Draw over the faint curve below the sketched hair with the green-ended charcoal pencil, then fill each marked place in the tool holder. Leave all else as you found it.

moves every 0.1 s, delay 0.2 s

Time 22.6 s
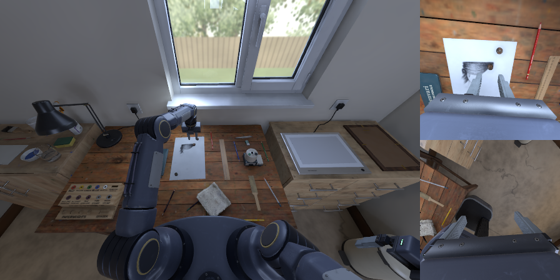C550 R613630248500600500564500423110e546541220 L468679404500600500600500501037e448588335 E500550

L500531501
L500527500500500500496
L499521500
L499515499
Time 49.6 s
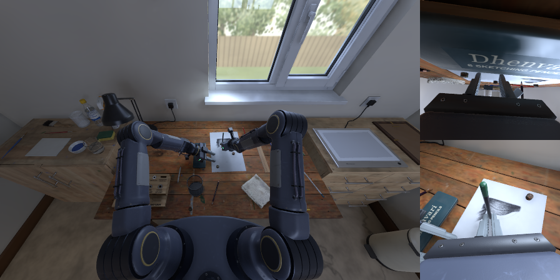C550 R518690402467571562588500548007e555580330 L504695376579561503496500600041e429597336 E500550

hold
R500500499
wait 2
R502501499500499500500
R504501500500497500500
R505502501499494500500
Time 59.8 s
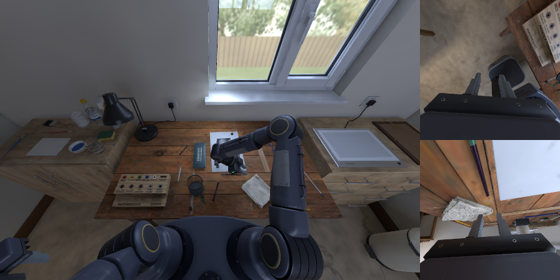C550 R550683347570570491513500599030e562588333 L379630248500600500565500576041e443545213 E500550

R557479496500520500503e538486477
R557480496500521500500e534488477
R556483497500521500500e528491480
R557491496500520500500e526499484
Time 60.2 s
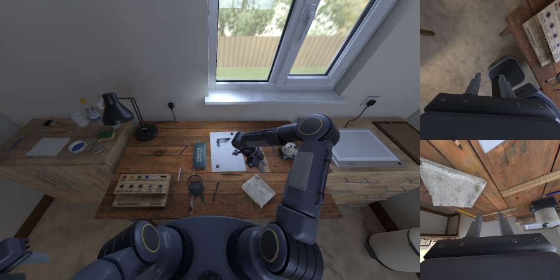C550 R574674346564571470542500591037e579580324 L379629248500600500565500576041e443545213 E500550

R557499496500520499500e524507488
R556507496500520499500e523515492
R558511497500520500500
R558513497500520500500
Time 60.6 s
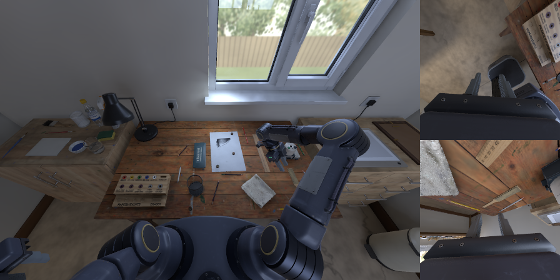C550 R599670344552571452568500573037e591579316 L379630248500600500565500576041e443545213 E500550

R556514496500520500500
R555514496501520499500
R551514495501518499500
R537514492500513500500
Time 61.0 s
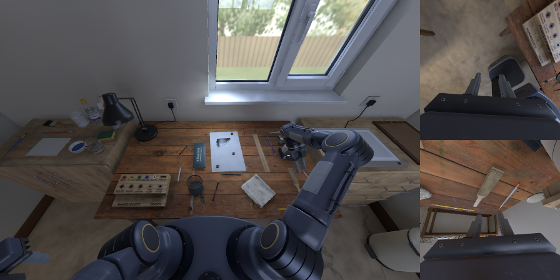C550 R623676343534571438587501549037e599590315 L378630248500600500565500576041e443545213 E500550

R523514490500507500500
R512510492501503499500
R506505494
R502502498
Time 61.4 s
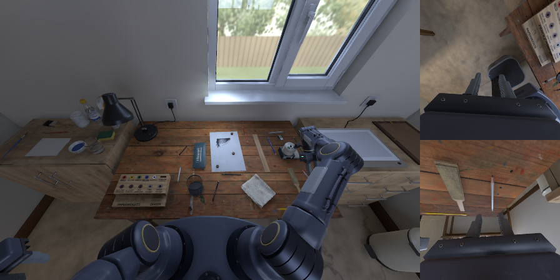C550 R640682340521571432595501530037e603603315 L378629248500600500565500576041e443545213 E500550

R501501499500500500500 L499500499
hold
hold
hold
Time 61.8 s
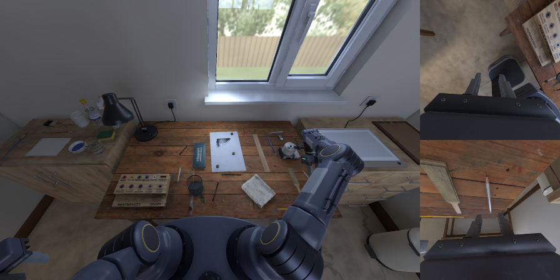C550 R642684338520571432596500529037e604604315 L378629248500600500565500576041e443545213 E500550

hold
hold
R499499500
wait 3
R503510489500501500492e507504494
R506521479500501500485e512506489
R508524475
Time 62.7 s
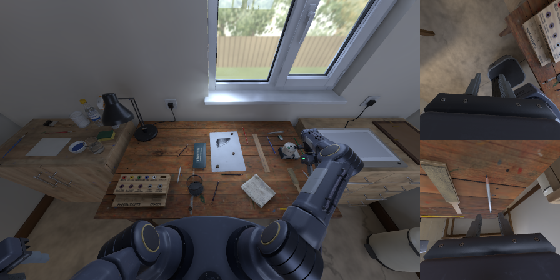C550 R642684338520571432596500529037e604604315 L378629248500600500565500576041e443545213 E500550

R506519480500500500484
R503513487
R501508493
hold
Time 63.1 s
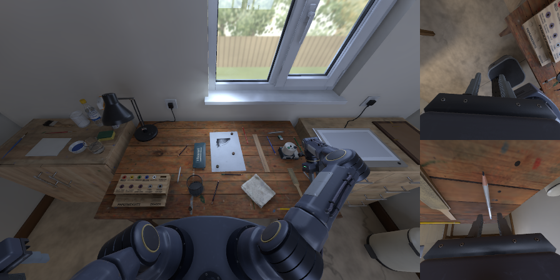C550 R645694330519571432596500528024e609607311 L378630248500600500565500576041e443545213 E500550

R500500499
R500499499500500500479
hold
hold
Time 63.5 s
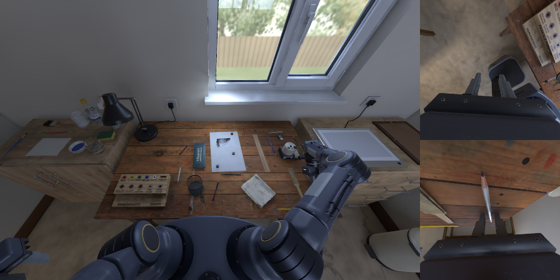C550 R645696328519571432596500528021e609607310 L378630248500600500565500576041e443545213 E500550

hold
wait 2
R498487500501500500500
R493475502503500500500
R480471505508500502500
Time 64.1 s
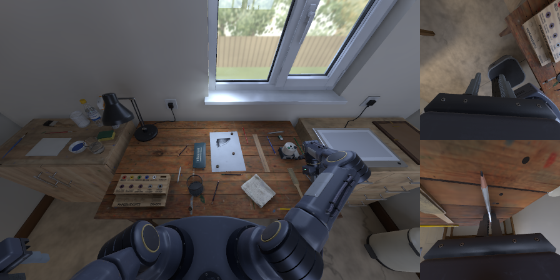C550 R645696328519571432596500528006e609607310 L378630248500600500565500576041e443545213 E500550

R467473508513501504500
R454474512518501505500e500453475
R446477515521501507500
R443477516522501507500
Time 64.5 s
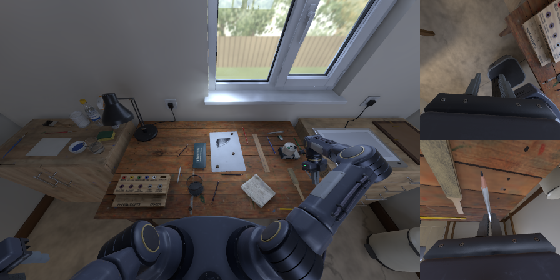C550 R639686330518576438596500528006e609592305 L378630248500600500565500576041e443545213 E500550

R441477516522501507500
R440477517523501507500
R441478516522501507500e490469474
R440480513520501507500e489474479
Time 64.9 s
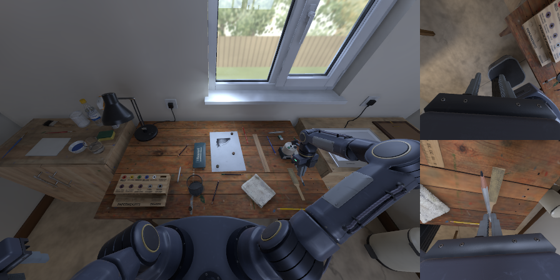C550 R613675337510594469596499527006e606572293 L378629248500600500565500576041e443545213 E500550

R439484510516501505500e486478487
R437488506512502504500e485483496
R436491502508502503500e484487503
R437492501507502503500e483490508
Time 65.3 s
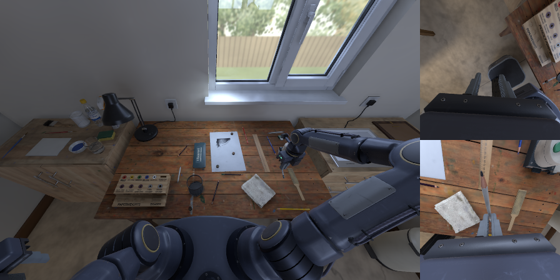C550 R588667343502600497597499526006e601560285 L378630248500600500565500576041e443545213 E500550

R438493501507502502500e482492511
R438493500507502502500e481493514
R437493500507502502500e479495518
R437493500507503502500
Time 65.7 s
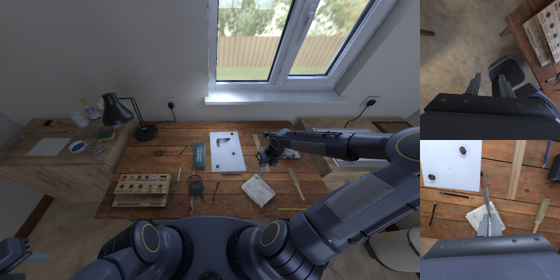C550 R564664344499600507597500523006e594555288 L378630248500600500565500576041e443545213 E500550

R437493500507503502500
R437493500507502502500
R438493501507502502500
R439493501506503502500e465502524
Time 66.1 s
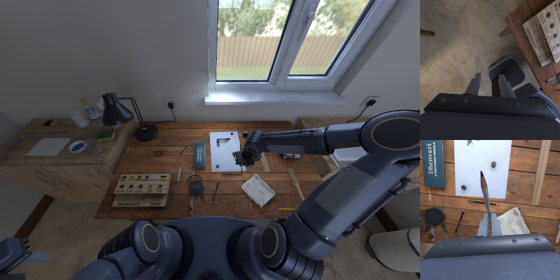C550 R533660344497598519598499519006e583553296 L378630248500600500565500576041e443545213 E500550

R438492500506503502500e462504524
R437492500507502502500e457504522
R439492500507502501500e454504518
R439494499507502501500e451506515
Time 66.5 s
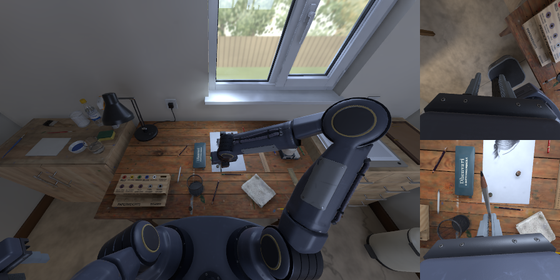C550 R506657345496596529599500515006e567553307 L379629248500600500565500576041e443545213 E500550

R439495497506502501500e449508513
R439499494505503501500e447511511
R440504491503503501500
R441508489501503501500
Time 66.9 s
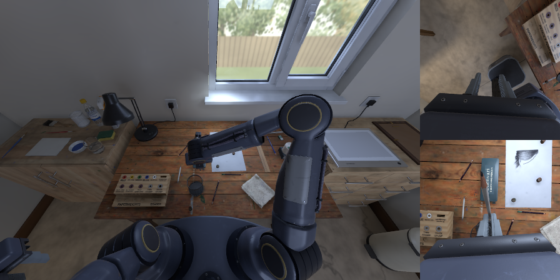C550 R480655345496592538599499512006e546556314 L379630248500600500565500576041e443545213 E500550

R441510487500504501500
R440511486500504501500
R441510486501503500500e446527494
R443510487501503500500
